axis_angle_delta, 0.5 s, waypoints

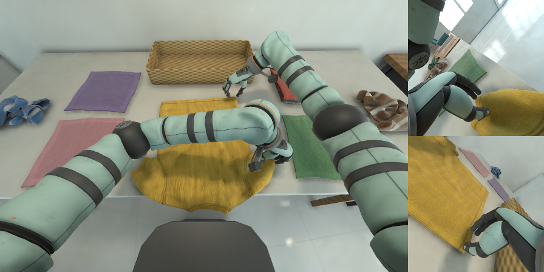R 653 -121 40, 0 0 -100, 0 100 0, 24, tips 13 21 104, 18 58 105, 4 58 105. L 365 -201 50, 0 0 -100, -1 100 0, 28, tips 13 -19 105, 18 -60 105, 3 -60 106. Base. Head 0 45. Camera 200 -1 468, 51 0 -86, 0 -100 0

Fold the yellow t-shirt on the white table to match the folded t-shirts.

right position: -0.4 0.4 -2.7; rotation: -0.97 -0.02 -0.25 0.1; gripper: 2.4; thumb: 0.0 0.0 0.0; index: 0.0 0.0 0.0; middle: 0.0 0.0 0.0
left position: 0.1 -0.3 -3.1; rotation: -0.51 -0.85 -0.14 0.1; gripper: 2.8; thumb: 0.0 0.0 0.0; index: 0.0 0.0 -0.1; middle: 0.0 0.0 -0.1
base: 0.0 0.0 0.0
head: 0.1 0.0
